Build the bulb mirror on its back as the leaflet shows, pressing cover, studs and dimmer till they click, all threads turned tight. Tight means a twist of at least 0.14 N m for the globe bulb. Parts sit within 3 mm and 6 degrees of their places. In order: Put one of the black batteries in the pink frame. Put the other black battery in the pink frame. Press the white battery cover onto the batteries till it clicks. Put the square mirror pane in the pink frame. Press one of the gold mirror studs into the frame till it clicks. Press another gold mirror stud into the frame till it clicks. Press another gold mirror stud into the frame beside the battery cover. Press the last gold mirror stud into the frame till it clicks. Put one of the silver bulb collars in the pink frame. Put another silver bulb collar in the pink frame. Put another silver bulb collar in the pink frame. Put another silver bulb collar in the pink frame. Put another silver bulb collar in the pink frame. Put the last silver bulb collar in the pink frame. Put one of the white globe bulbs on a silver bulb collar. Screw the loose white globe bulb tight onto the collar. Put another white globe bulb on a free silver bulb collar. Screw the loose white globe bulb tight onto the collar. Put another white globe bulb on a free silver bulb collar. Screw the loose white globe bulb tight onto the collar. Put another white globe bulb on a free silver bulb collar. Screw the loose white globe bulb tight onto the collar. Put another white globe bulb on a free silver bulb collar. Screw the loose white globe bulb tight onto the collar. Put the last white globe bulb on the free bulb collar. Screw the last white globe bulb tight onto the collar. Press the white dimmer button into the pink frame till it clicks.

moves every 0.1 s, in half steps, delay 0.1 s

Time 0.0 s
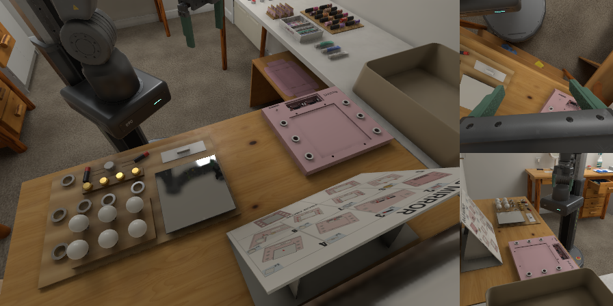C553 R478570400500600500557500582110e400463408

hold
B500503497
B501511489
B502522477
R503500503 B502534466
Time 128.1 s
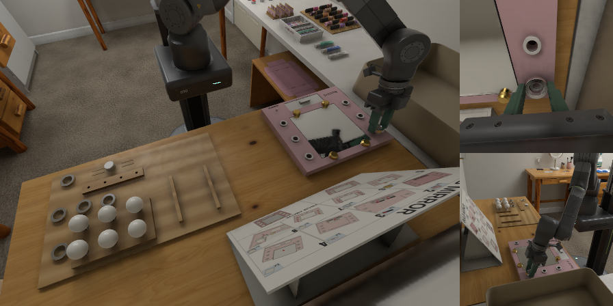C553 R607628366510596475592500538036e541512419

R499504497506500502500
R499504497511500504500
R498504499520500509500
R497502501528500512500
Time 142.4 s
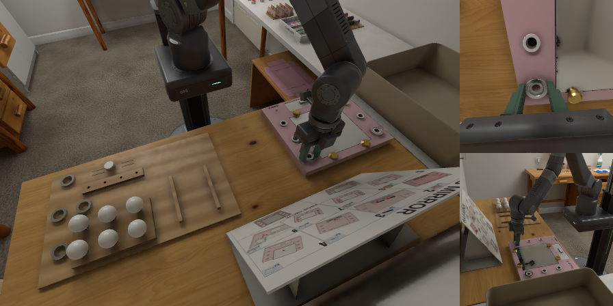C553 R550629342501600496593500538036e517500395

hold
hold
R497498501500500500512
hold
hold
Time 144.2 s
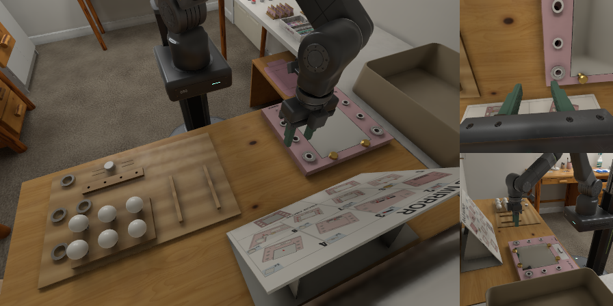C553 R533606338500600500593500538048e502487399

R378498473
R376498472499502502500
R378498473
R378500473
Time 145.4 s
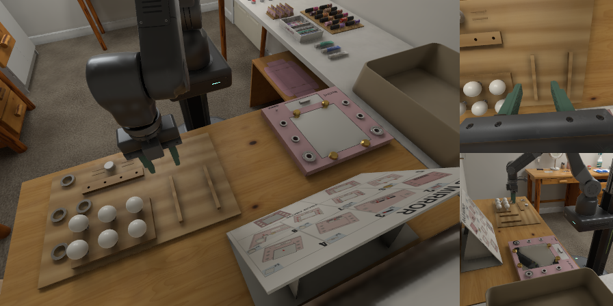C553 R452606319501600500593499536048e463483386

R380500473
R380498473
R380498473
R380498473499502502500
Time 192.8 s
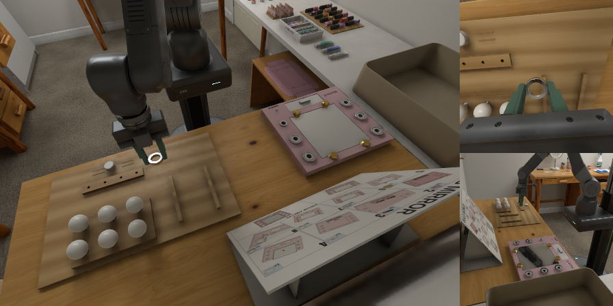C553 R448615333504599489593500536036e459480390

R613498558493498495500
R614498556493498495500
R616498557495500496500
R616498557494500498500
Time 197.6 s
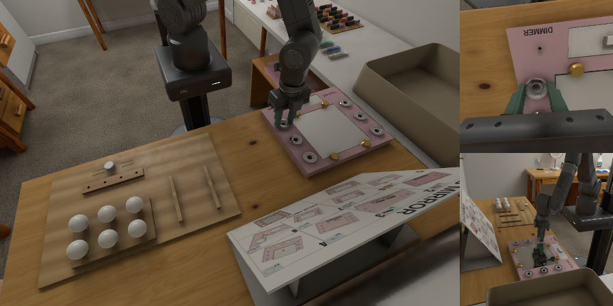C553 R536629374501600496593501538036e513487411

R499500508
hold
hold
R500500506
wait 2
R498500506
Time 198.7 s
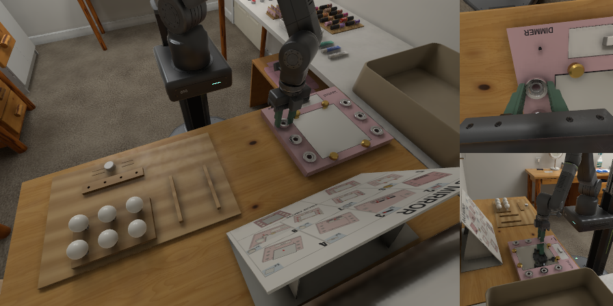C553 R536629375501600496593500538036e513487411

hold
R497500501
R498500499
R500500500
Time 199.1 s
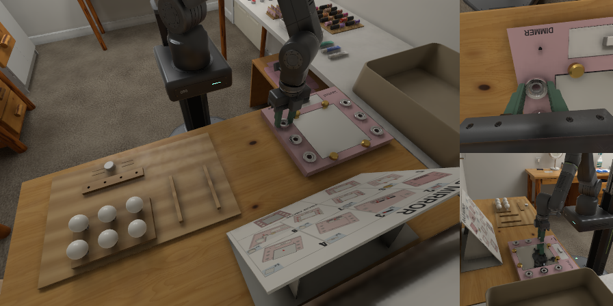C553 R536629375501600497593500538036e513487411

R502500501
hold
hold
R501498503
R501498504
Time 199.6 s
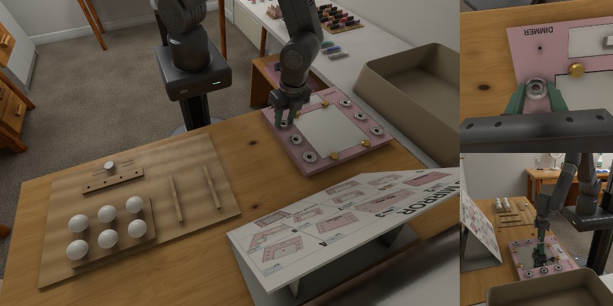C553 R537629374501600497593501538036e513488411

R500498506
hold
R500498506
hold
hold
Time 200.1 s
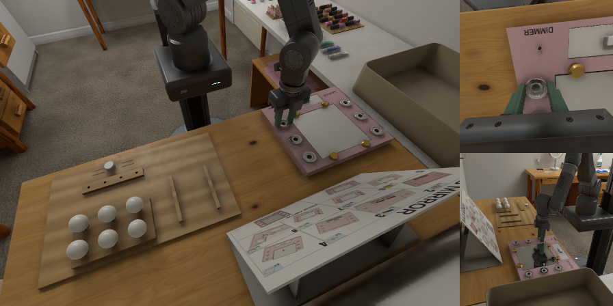C553 R537629375501600496593501538036e513487411

R500498506
R499498508
R497498508
R495498507
R494500504
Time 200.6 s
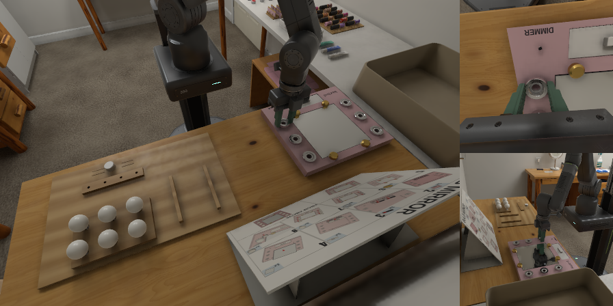C553 R537629375501600496593500538036e513487412

R492500504
R493500502
R494500500
R494498500
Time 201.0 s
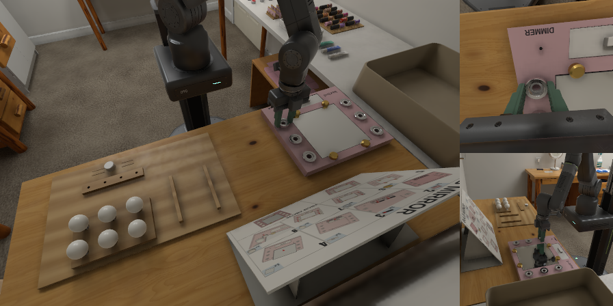C553 R536629375502600496592500538036e513487411

hold
hold
R494498498
R497498497
R498500495
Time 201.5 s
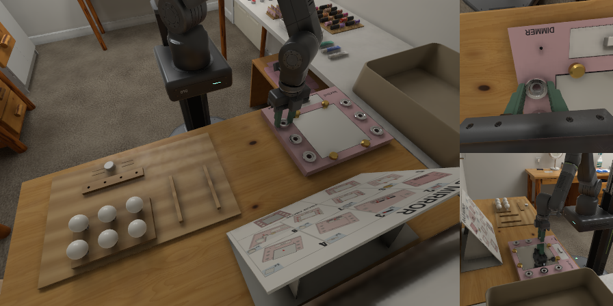C553 R536629375502600497592500538036e513487411

R499500496
R501498496
R503498497
hold
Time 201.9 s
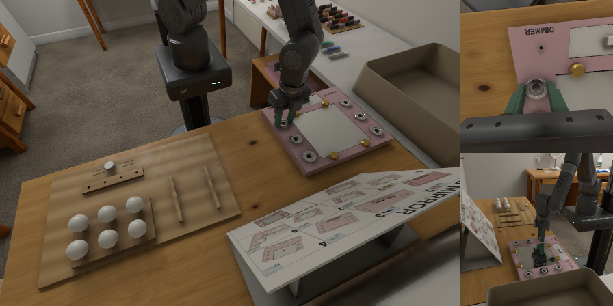C553 R536629375501600498593500538036e513488411

hold
R503498499
R504498501
R503498503
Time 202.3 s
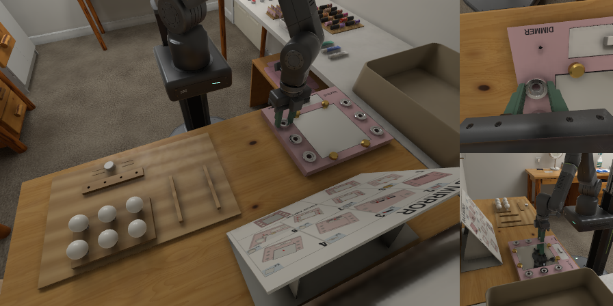C553 R537629375500600497593501538036e513488411

R503498503
R501498504
R500498506
hold
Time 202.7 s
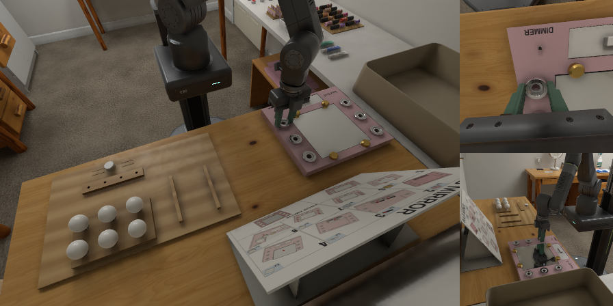C553 R537629375501600497593501538036e513488411

hold
R500480506
R500464506499500497500
R497466501489500494500
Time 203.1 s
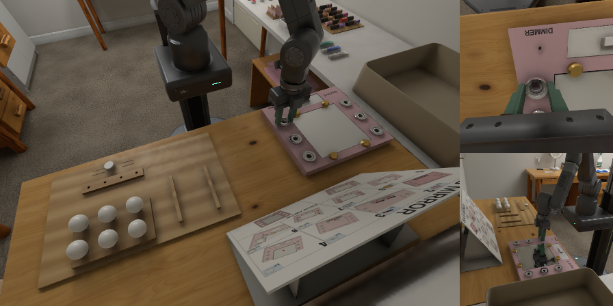C553 R537626375501600496593500538036e512486412

R495478496478500490500
R497486497474500489500
R496490499476500490500
R499490497480500491500
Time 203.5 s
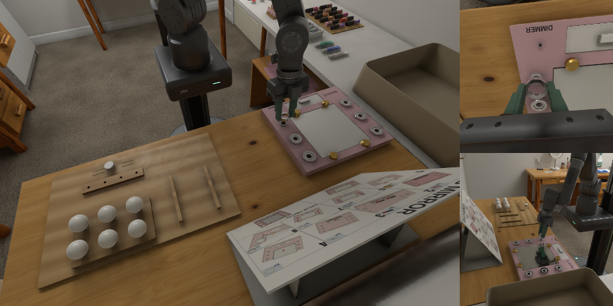C553 R536622375507598481593501538036e508482417

R501492498484500492500
R499496504491500495500
R497500508
hold
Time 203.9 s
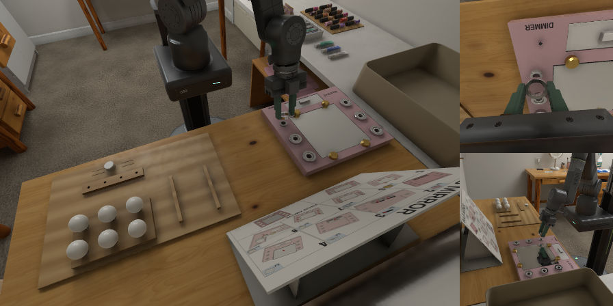C553 R536621375511595472593500538036e506481416

hold
hold
R499510497
R498520499
R498522499
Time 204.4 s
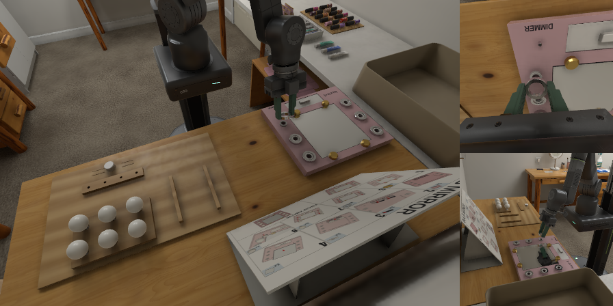C553 R536622375511595472593500538036e507482415

R497518501
R497514501
R498510499
R499506497
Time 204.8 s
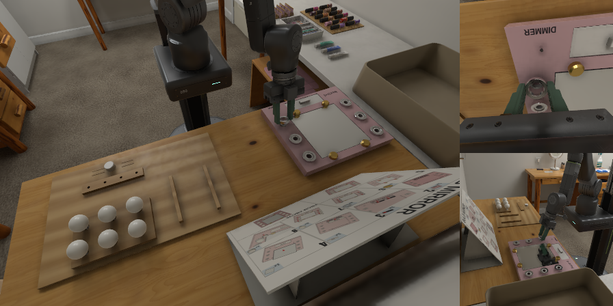C553 R536626375511595472593500538036e508485409

R499504496
R502504494502500501500
R502506494504500501500
R501506496505500504500
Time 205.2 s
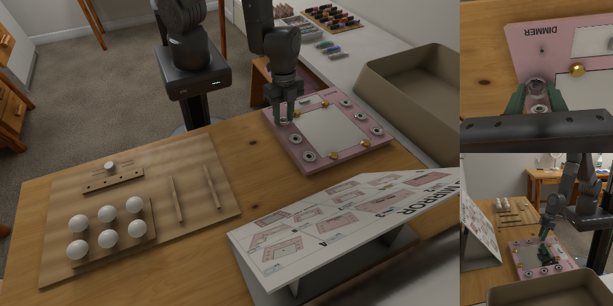C553 R536627375512596473593499538036e508485408

hold
R501504498501500503500
hold
hold
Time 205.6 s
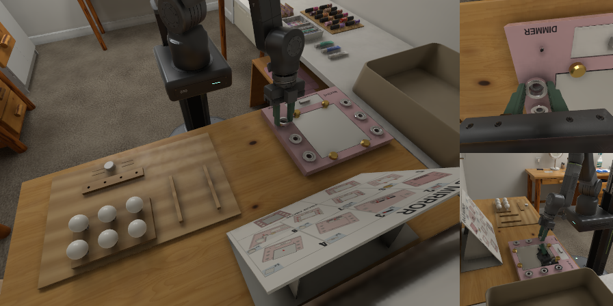C553 R536628375511596475593499538036e510486411

R501498498
R501492498
R500484500
R497480503
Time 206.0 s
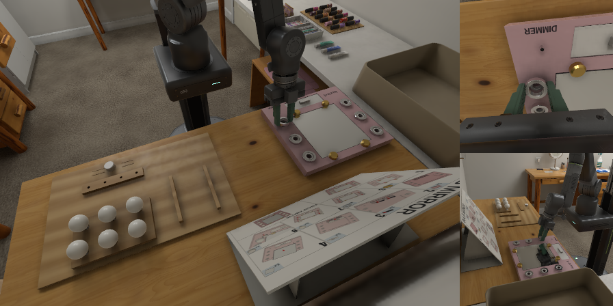C553 R537627375510596476593500538036e511485413

R496486505
hold
hold
R498498499
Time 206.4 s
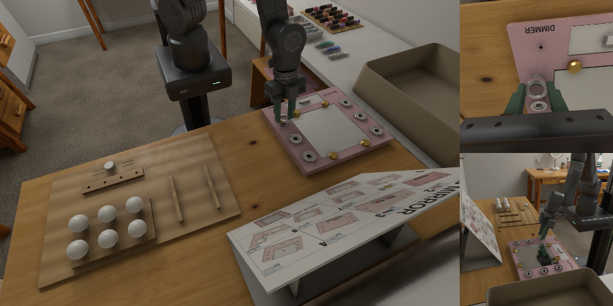C553 R536625375510596476592500538036e509483415

hold
hold
R497496497501500503500
R499494497507500505500
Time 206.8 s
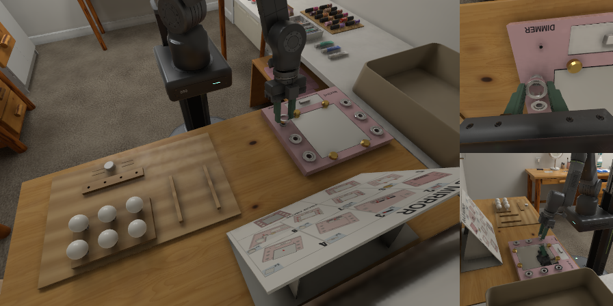C553 R536624375510596476593500538036e509483415

R498494499513500506500
R499496502517500506500
R499496502521500507500
R499496502524500510500
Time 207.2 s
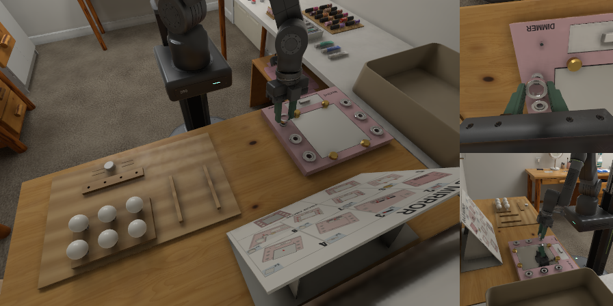C553 R536623374506598484593500538036e509483416

R499496502528500512500
R500496500530500512500
R498496499530500512500
R498498499530500512500
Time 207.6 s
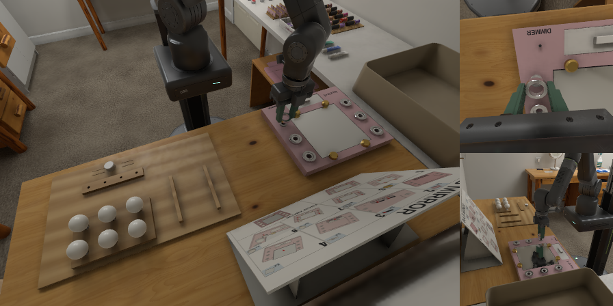C553 R537623375498600504593500538036e510485411

R498500499526500511500
R498500499520500509500
R498500499511500504500
hold
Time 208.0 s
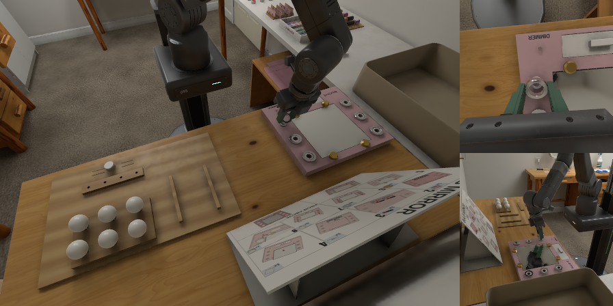C553 R537623374490597524592500538036e512490405

hold
R497498501500500500500
hold
hold
R499508502494500498500
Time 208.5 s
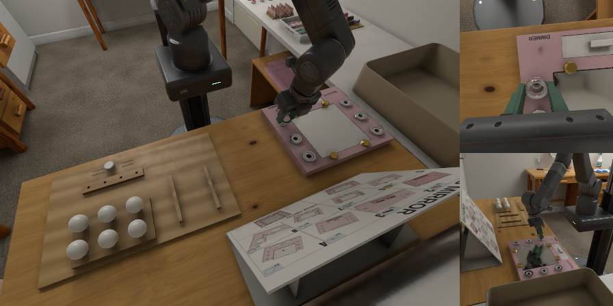C553 R537623374490596525592500538036e512491404

R499516502489500496500
R497516503489500494500
R497512501493500495500
R497510501
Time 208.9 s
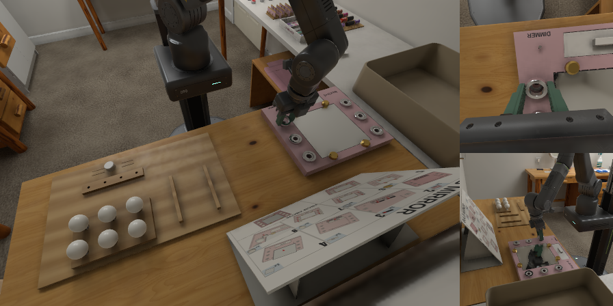C553 R537626375492598519592500538036e513491405

R497510501
R496506505
R495504507498500499500
R496504505494500498500
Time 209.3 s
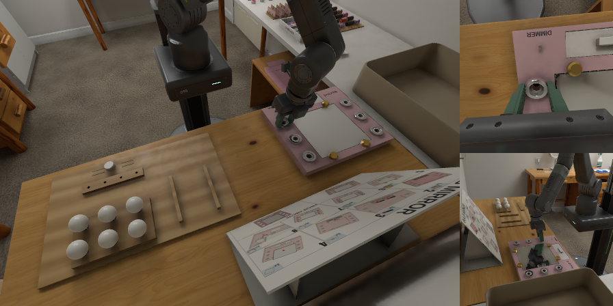C553 R537628375493598519592500538036e514491405

R497504503489500496500
R497506503482500492500
R497506501478500490500
R497506501480500491500
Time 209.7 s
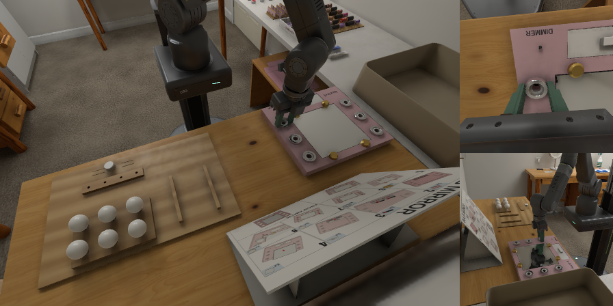C553 R537629375497600507592500538036e514490408

R497504501486500493500
R497502501492500497500
hold
hold
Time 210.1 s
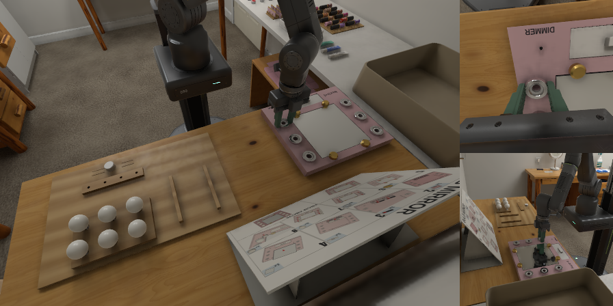C553 R536630375501600497592500538036e513488411

R497502501500500500512
hold
hold
hold
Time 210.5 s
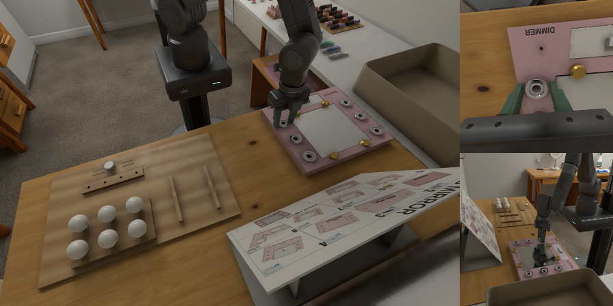C553 R536630375501600497592500538048e514488411

R500496500
R500480500
R494462498
R481446489
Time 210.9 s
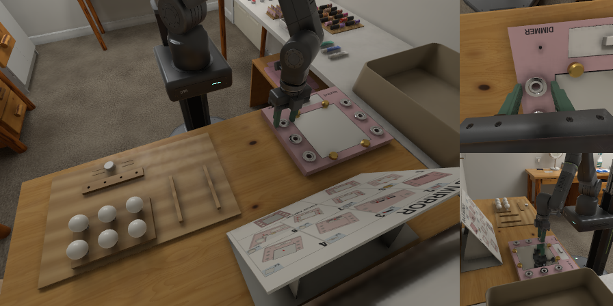C553 R537627375501600497592500538048e513487412

R462438476502498501500
R437444457502496501500
R413458440500494500500
R401470432500494500500
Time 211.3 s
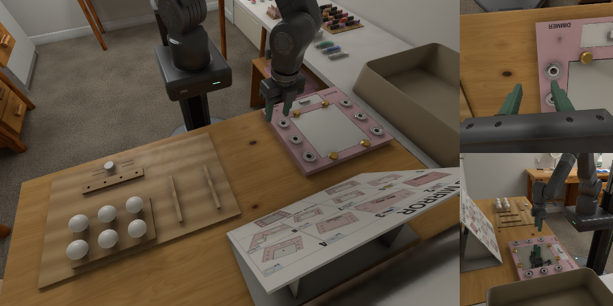C553 R526615368501600498592500540048e501480413

R400476429500494500500
R400484429500492500500
R398490429499492502500
R398496429501494503500
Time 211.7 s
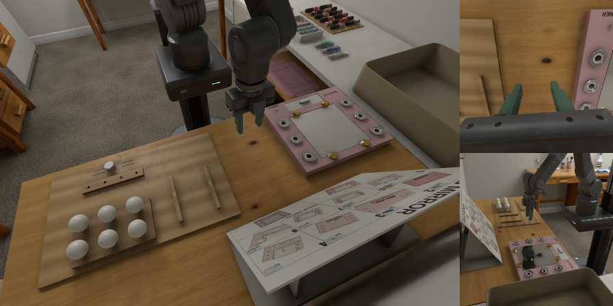C553 R504611352502600498589499545048e488477406

R398498429501494503500
R396500428499492502500
R398500429499492502500
R398500429499492502500
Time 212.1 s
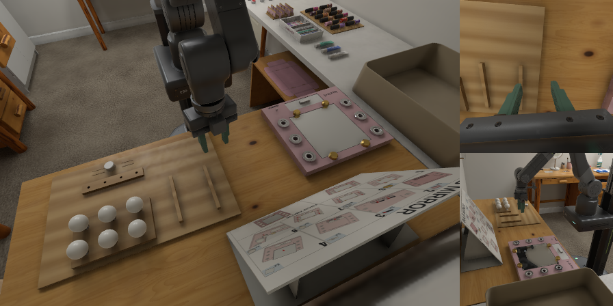C553 R481610336501600499587499550048e477479396

R398500429499492502500
R397500430499494502500
R400500429499494502500
R402502430499494502500
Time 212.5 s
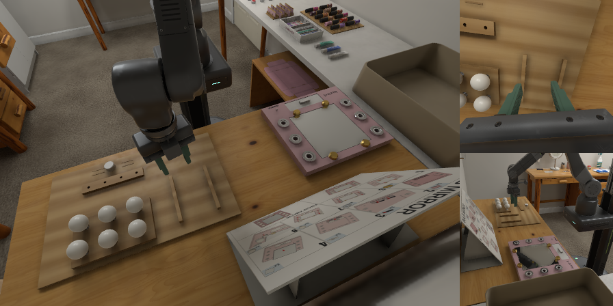C553 R459610321501600500584499554048e466484386

R406506436499494502500
R420516445500494500500
R439524458
R459524473
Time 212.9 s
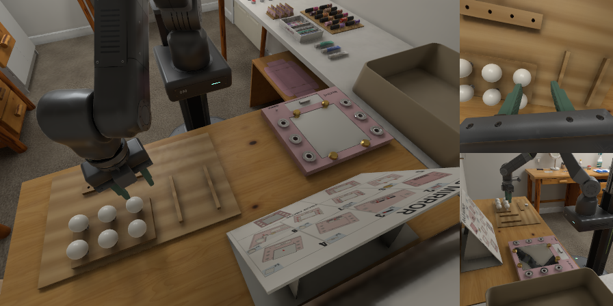C553 R439613307501600500581499558048e456492375

R477518486
R489510494
hold
hold
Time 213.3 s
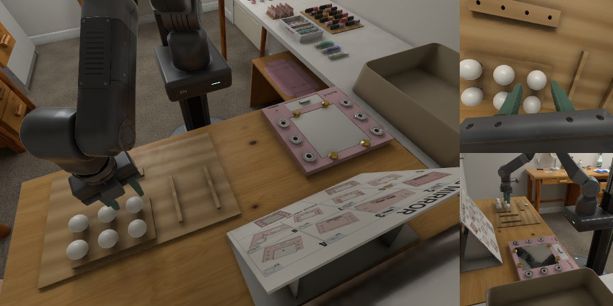C553 R434617304501600500581499558048e453496371

hold
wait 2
R505498504
hold
R503498503
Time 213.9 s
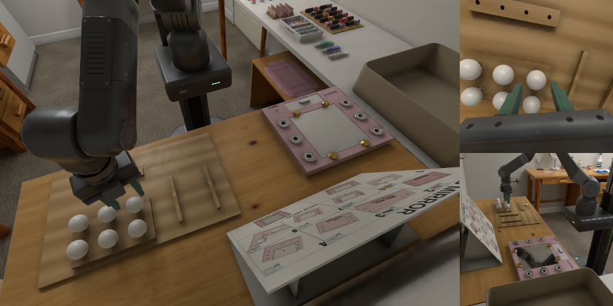C553 R435617304501600500581499558048e453496371

hold
hold
R501508503
R501518503
R501530503
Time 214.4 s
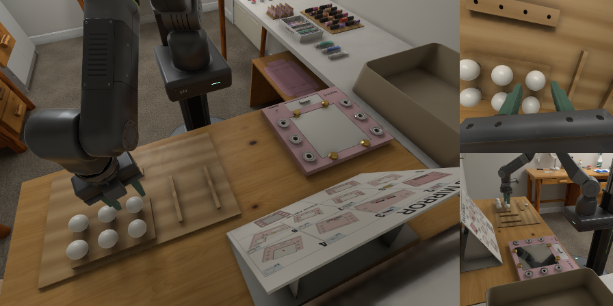C553 R435618304501600500581499558048e453497370

R499534502
R499532502
R499526502
R501514503
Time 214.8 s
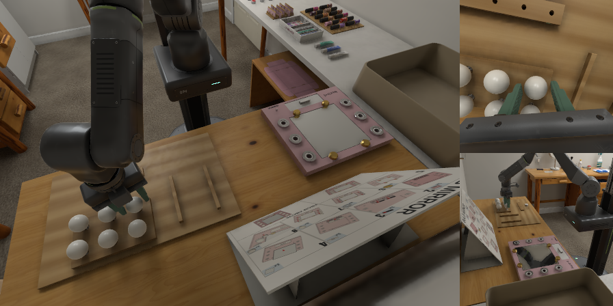C553 R435626304501600500581499558048e453501367

R501506503
hold
hold
R501498503499500502494
